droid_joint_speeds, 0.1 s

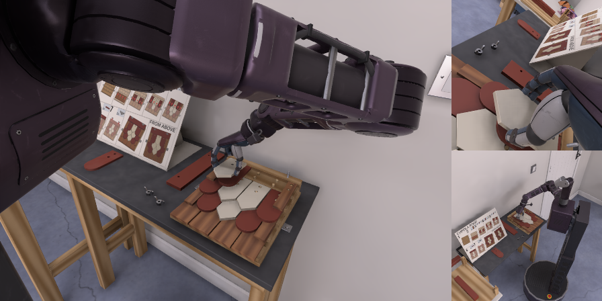R joints 59 65 -87 100 107 -42 -49, 414 -205 93, -11 5 -99, 38 93 0, 51, tips 12 7 104, 20 70 106, 5 71 105, -8 35 47, -18 35 42. Torso joints 767. Base. Camera -153 -272 475, 86 11 -50, 16 -98 6

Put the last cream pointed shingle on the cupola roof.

[-0.20, 0.15, 0.23, -0.48, 0.50, -0.30, -0.79, 0.55, 0.000, 0.000, 0.000, 0.000, 0.000, 0.000, 0.000, 0.000, 0.000, 0.000, 0.000, 0.000, 0.000, 0.000, 0.000, 0.000, 0.000, 0.000, 0.00]
